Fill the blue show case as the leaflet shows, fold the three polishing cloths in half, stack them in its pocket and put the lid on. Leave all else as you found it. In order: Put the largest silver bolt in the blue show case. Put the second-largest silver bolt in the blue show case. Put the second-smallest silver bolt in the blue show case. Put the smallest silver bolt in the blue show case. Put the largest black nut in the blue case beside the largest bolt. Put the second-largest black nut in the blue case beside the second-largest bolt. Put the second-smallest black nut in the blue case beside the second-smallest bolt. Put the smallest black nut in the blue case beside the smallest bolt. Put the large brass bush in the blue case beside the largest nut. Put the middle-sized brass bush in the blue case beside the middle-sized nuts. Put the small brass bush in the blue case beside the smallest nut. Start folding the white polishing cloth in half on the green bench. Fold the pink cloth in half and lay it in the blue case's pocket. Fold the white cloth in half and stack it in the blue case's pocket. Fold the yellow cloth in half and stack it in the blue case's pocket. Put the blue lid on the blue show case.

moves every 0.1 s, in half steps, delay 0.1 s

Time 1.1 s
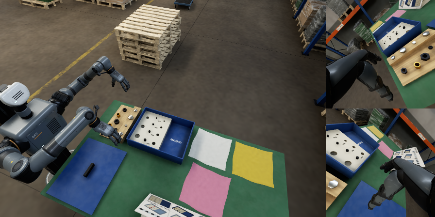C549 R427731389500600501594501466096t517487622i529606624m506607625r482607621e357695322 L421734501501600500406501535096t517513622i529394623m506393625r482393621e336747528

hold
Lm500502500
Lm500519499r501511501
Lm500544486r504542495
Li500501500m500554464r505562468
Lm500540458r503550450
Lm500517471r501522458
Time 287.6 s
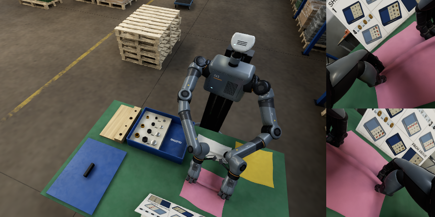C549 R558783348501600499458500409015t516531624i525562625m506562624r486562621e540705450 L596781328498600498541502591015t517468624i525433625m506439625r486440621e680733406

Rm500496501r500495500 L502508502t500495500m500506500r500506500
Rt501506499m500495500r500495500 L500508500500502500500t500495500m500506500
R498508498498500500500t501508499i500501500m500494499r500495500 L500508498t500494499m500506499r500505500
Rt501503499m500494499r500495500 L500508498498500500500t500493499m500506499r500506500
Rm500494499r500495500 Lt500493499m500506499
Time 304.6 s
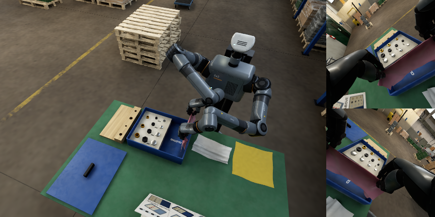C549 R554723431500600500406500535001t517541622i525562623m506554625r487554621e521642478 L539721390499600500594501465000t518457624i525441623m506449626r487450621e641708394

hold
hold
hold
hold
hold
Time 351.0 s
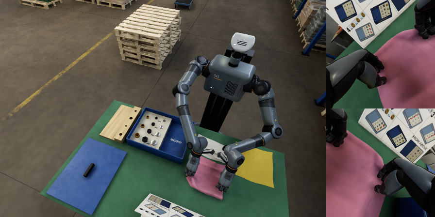C549 R557782360504600508458509410023t517528624i525569626m506566624r486565621e533691451 L596781341502600507542493590023t517472623i526431625m506435624r486434621e683734408

R506508510i500495498 L504510512i499506499
R506506512 L506510512i499507499
R506506512502500500500i499494499 L506508512i499508498
R504506510 L506508512i499509498
R504504510i500495500 L506508510
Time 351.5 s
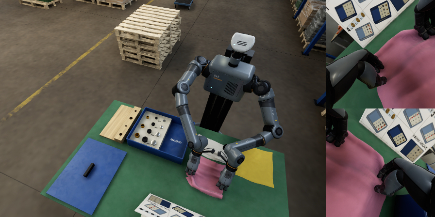C549 R558782362504600508458509410022t517528624i525567624m506566624r486565621e532690451 L597781343502600507542492590023t517472623i525432625m506435624r486434621e684735408

R504506510 L506506508
R504506510 L506506508
R504508512 L506506508
R504508510 L506506510i500498500
R504508510 L506508510i500496501
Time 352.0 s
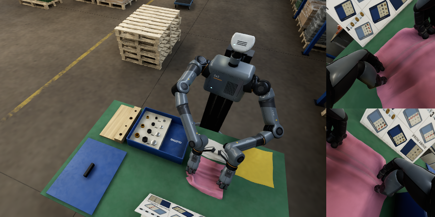C549 R559782364504600508458509410022t517528624i525566625m506566624r486565621e531688452 L598781345503600507543492590020t517472623i525439624m506433624r486434621e686735409

R504508510 Lm500503500
Ri500495498 Lm500501500r500502500
Lt500496499i500501500m500502500r500505500
Lt501492498i500503499m500503499
Lt501491498i500504499
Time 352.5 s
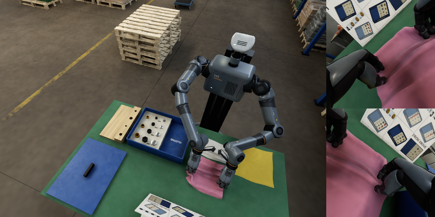C549 R559783365504600508458509410020t517528624i525563624m506566624r486565621e531688452 L598781345503600507543492590021t517471623i525436624m506432624r486436621e686735410

Ri500499500m500499500
Ri500500501m500499501 Lt499507502i500496501m500502501r500495500
Ri500501501
Li500494502
Ri500502500 Li500496501r500499500
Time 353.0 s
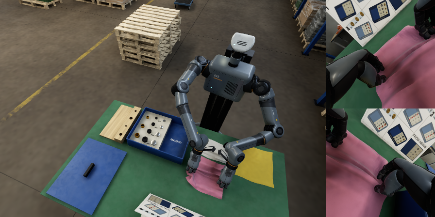C549 R559782365504600508458509410020t517528624i525563624m506566625r486565621e531688452 L598781346503600507543492590019t517469623i525436624m506433625r486435621e686735410

Rm500498500 Lm500503500
Ri500502500
Lt500502500i500496501m500503500
R502506502 Lm500503500
Rm500498500 Lt500503501
Lt500503501
Ri500501501 Lm500503499
hold
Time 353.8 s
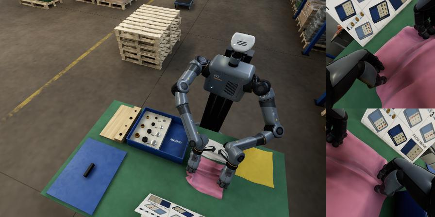C549 R559782365504600508458509410021t517528624i525565624m506566625r486565621e531688452 L598781346503600507543492590020t517471624i525435625m506434625r486434621e686735410

Li500496500
Lm500499500
Ri500501500m500501500 Lm500498500
Ri500502500 Lt500504500
Li500497501
R502506502498500502500
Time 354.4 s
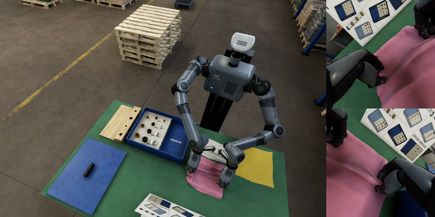C549 R559782365504600508458509410021t517528624i525565625m506565625r486565621e531688452 L598781346503600508543492590020t517471623i525434624m506435624r486434621e686735410

R502506502496500502500
R502506502496500502500 Lt500505501
R502506502494500504500
R502506502494500504500
R502506502496500502500
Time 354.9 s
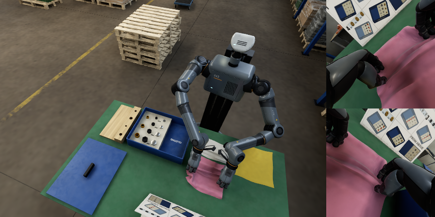C549 R560783365502600503458503409021t517528624i525566624m506565625r486565621e531687452 L598781346502600508543492590021t517472623i525434624m506435624r486434621e686735410

Li500497502
R500506500
hold
hold
Rt500505500i500497501m500496500r500497500
Rt500506500i500495500m500495500r500495500 Lt499504501i500496500
